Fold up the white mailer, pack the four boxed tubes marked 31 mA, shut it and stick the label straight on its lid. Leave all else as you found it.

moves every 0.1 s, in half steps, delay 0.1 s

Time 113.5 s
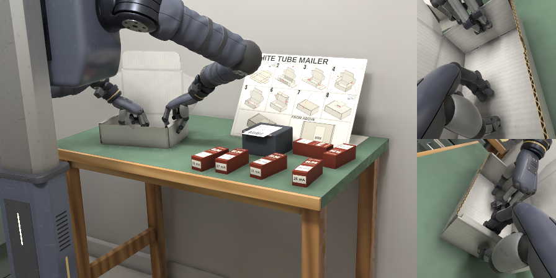C517 R471629710489599504408488537008t515542622i523564624m506565623r490542560l479540554e523560632 L433637729501600501400501502030t515476625i524430625m506431625r491460566l479461560e342587690

R496500506500500504500t504520491i499493498m499494498
R496500506t504520491i499493498m500494498r500500499
R496500506502500504500t504522490i499493498l500500499 Lt501506501
Rt504523489i499492498m500494498r500500498
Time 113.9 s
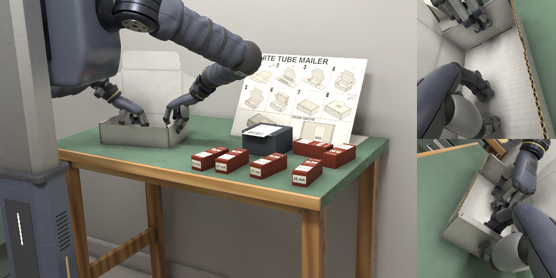C517 R471629710488599505408487537004t515543622i523562624m506563623r490543559l478541553e523560632 L433637729502600501400502502030t515476625i524430625m506431625r491460566l479461560e342587690

Rt504524488i499491497m499492497
R494500506500500504500t504524488i499490497m499491497
Rt504525487i499489497m500491496
Rt505526486i499489496m500490496 Lt502506500
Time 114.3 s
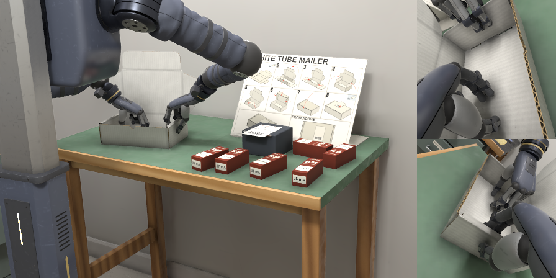C517 R471629710486599505408485537004t515544622i523562624m506563623r490543558l478541553e523561631 L433637729502600501400502502030t515476624i524430625m506431625r491460566l479461560e342587690

Rt505527485r500500499l500501499
Rt505528484i498488495m499490495
Rt505529484m499489495r500500499
Rt505530483 Lt502505502
R496508502498502498500 Lt502504502
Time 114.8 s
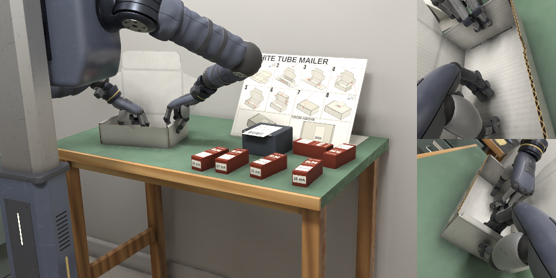C517 R471629710486599505408485537003t515544622i523562624m506563623r490543558l478542552e523561631 L433637729502600501400502502031t515476623i524431625m506431625r491460566l479461560e342587689

R496518500495502490500
R496528498493500484500
R494536494491500483500i499487495m500488494r500500499l500500499 Lt502505502
R494542494489500485500t505530482i498485494
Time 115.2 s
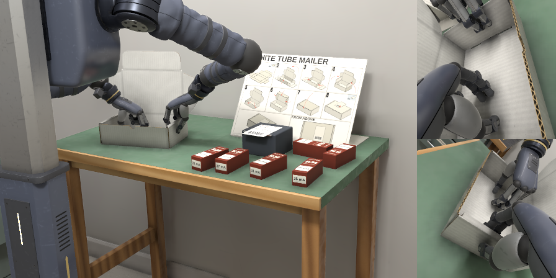C517 R471629710493600504408491538003t515544622i523562624m506563623r490543557l478542551e524559632 L432637729502600501400502502029t515475624i524430625m506431625r491460566l479461560e342587689

R497546492489500487500
R497548490 Lt503506502
hold
R499546490492498497500
